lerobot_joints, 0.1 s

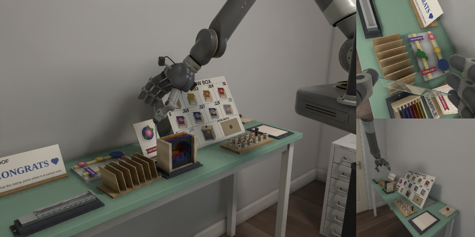R joints -30 30 33 120 46 -12 13, 374 560 260, 27 62 -74, 96 -11 26, 102, tips 0 -69 176, 30 57 178, 0 57 178, -30 65 178. Torso joints 830. Camera -643 906 538, 88 -38 -29, -39 -92 -1
{"j1.pos": -29.9, "j2.pos": 29.7, "j3.pos": 33.3, "j4.pos": 120.1, "j5.pos": 45.6, "j6.pos": -12.5, "j7.pos": 12.9, "grip.pos": 67, "thumb_x.pos": 0.0, "thumb_y.pos": -68.9, "thumb_z.pos": 176.1, "index_x.pos": 30.3, "index_y.pos": 57.0, "index_z.pos": 178.1, "middle_x.pos": 0.0, "middle_y.pos": 56.9, "middle_z.pos": 178.1, "ring_x.pos": -30.3, "ring_y.pos": 64.8, "ring_z.pos": 177.7, "t1.pos": 829.8}

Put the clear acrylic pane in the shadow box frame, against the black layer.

{"j1.pos": -30.3, "j2.pos": 28.4, "j3.pos": 36.3, "j4.pos": 123.9, "j5.pos": 56.7, "j6.pos": -25.2, "j7.pos": 21.7, "grip.pos": 58, "thumb_x.pos": 0.0, "thumb_y.pos": -64.2, "thumb_z.pos": 176.1, "index_x.pos": 30.3, "index_y.pos": 57.4, "index_z.pos": 178.2, "middle_x.pos": 0.0, "middle_y.pos": 57.5, "middle_z.pos": 178.1, "ring_x.pos": -30.3, "ring_y.pos": 57.4, "ring_z.pos": 178.5, "t1.pos": 829.8}
